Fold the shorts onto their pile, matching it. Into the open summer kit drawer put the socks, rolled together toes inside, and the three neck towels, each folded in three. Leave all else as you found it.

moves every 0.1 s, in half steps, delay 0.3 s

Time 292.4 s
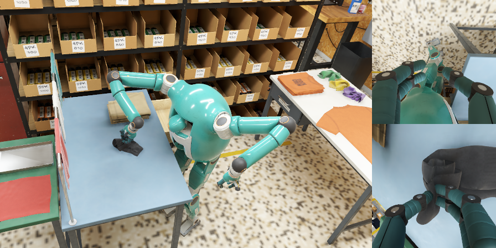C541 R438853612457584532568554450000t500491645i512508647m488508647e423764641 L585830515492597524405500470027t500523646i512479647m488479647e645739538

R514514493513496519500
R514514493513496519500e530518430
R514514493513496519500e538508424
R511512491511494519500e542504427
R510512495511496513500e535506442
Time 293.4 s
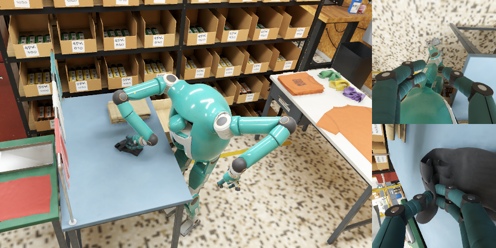C541 R443859609431558543549581469000t500491645i512508647m488507646e437773609 L585830515492597524405500470027t500523646i512479647m488479647e645739538

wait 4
Rt500526485m500481490
R502500498t500518490i500486493m500488493
R504498498t500502497i500500498m500501498
R504498498t500491500i500510500m500510500
R504498498t500489500i500511500m500512501
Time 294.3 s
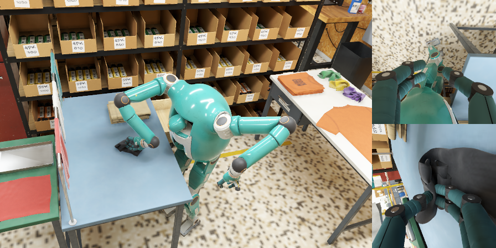C541 R444860609429556543548583471000t500491645i512508647m488507646e438774607 L585830515492597524405500470027t500523646i512479647m488479647e645739537

R504498498t500488501i500511500m500511501
R504498498t500494500i500506500m500506500
R504498498t500499500i500502500m500501500
hold
hold
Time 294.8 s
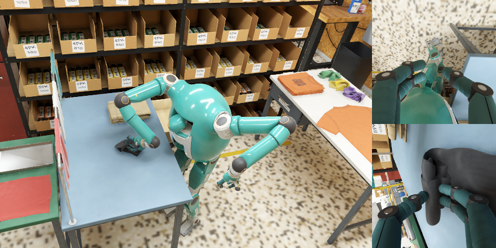C541 R445859608429556543547583471023t500479645i512519646m488519647e439774607 L585830515492597524405500470027t500523646i512479647m488479647e645739537

Ri500499500
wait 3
R508500496498498496500
R515500491496498492500
R517500489495500490500
R517500489495500490500
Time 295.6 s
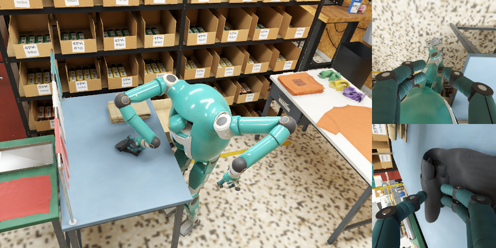C541 R445859608429556543548583471022t500480645i512519646m488519647e439774607 L585830515492597524405500470027t500523646i512479647m488479647e645739537

R521498487491500487500
R523492485487500481500
R515480489487500479500
R508470496489502479500
R504464498489502481500
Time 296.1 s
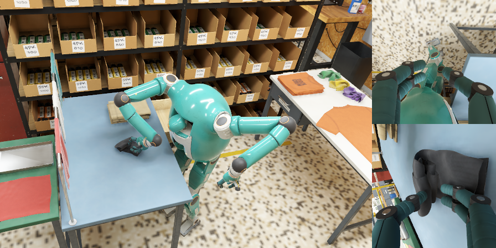C541 R451859604437568538558573465022t500480645i512519646m488519647e437771609 L585830515492597524405500470027t500523646i512479647m488479647e645739537

R504464498489502483500
R504464500489502483500
R502464500489502481500
R492472502487504479500
R483482509485504477500
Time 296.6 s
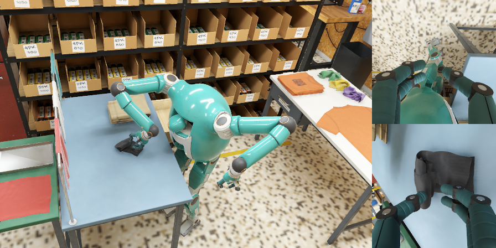C541 R453850603451582530569558457022t500480645i512519646m488519647e431761621 L585830515492597524405500470027t500523646i512479647m488479647e645739537

R477484511485504477500
R477484511485504477500
R479484509485506477500
R479486511485506477500
R477486511485504477500
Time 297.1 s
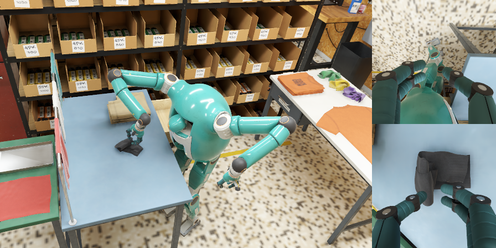C541 R449844605470593519578535448022t500480645i512519646m488519647e424754644 L585830515492597524405500470027t500523646i512479647m488479647e645739538

R477486511485504477500
R475494514485506479500
R475502518485506481500
R475508520485504481500
R475508520485504479500
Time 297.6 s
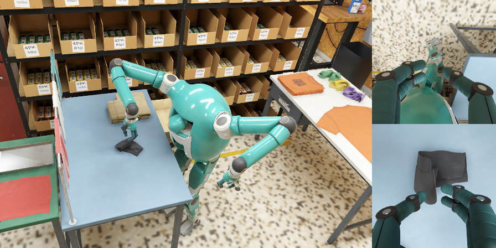C541 R444841607489599507580513442022t500480645i512519646m488519647e424753664 L585830515492597524405500470027t500523646i512479647m488479647e645739538

R475508520485504479500
R473508520483506479500
R473508520483506481500
R475506518485504483500
R485502511491502488500
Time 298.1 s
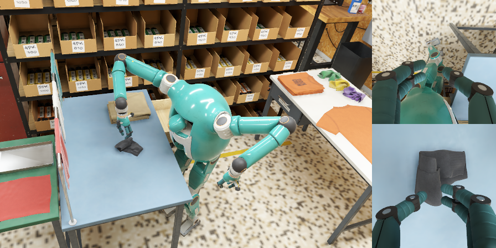C541 R437843613510599491577487438022t500480645i512519646m488519647e428755686 L585830515492597524405500470027t500523646i512479647m488479647e645739538

hold
hold
hold
R500512504498502496500t500495500i500505500m500505500
R500522508494502492500t500493500i500507500m500507500
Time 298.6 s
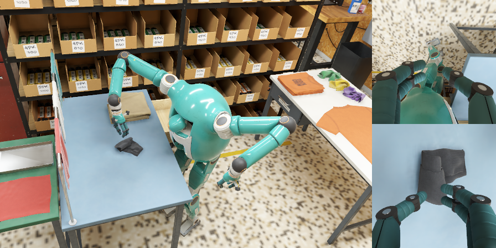C541 R434844615518597484574476438022t500480645i512519646m488519647e430756692 L585830515492597524405500470027t500523646i512479647m488479647e645739538

R499526512491502490500
R499524512491504490500
R499526510494504492500
R499526510494502492500e500506502
R499526510493502490500e500504504
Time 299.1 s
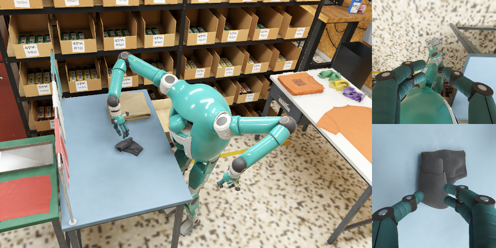C541 R434849617524595478571468438035t500473645i512525646m488525647e431758694 L585830515492597524405500470027t500523646i512479647m488479647e645739537

R499524510494502492500
R500524506496502496500
R502526502
R502528500
R502528500
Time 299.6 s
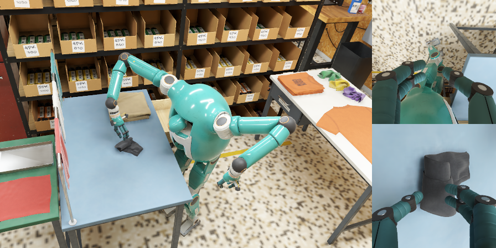C541 R434856619530592473568460438036t500473645i512526646m488526647e431760695 L585830515492597524405500470027t500523646i512479647m488479647e645739538

R504526498
R504524496
R504514496
R502504498
hold
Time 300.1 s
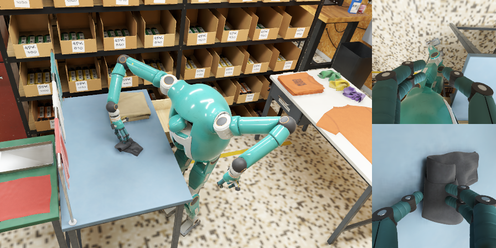C541 R434863619530592473568460438036t500473645i512526646m488526647e429763692 L585830515492597524405500470027t500523646i512479647m488479647e645739538

hold
hold
R500502500i500500501
hold
hold
R500502500
hold
hold
R500502500
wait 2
R500502498498500498500t500504500i500494499m500495500
R500504498496500496500
R502504498496500494500t500504500
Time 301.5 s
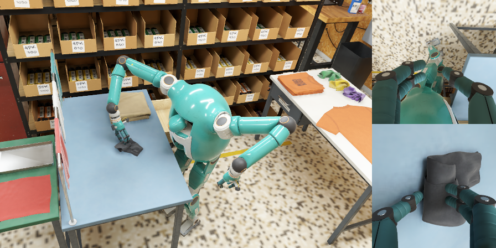C541 R435863619530592473568460438036t500473645i512526647m488526647e429764692 L585830515492597524405500470027t500523646i512479647m488479647e645739538

R502502498496502494500t500504500i500495500m500495500
R500502498494502494500t500504500m500495500
R500504500494500494500t500504500i500496500m500495500
R502504500496500494500t500504500i500495500m500495500
R502504498496500494500t500504500i500495500m500495500
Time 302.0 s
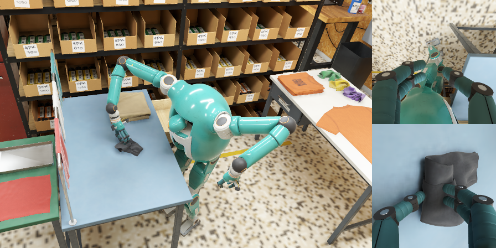C541 R435864618533589470566455440028t500477645i512522646m488522646e429765693 L585830515492597524405500470027t500523646i512479647m488479647e645739538

R502504498494500494500t500504500i500495500m500494500
R502504498494500494500t500504501i500494500m500494500
R502504498496500494500t500505500i500494499m500494499
R502504498496500494500t500505500i500494499m500493499
R502504498494500494500t500506499i500493499m500493499
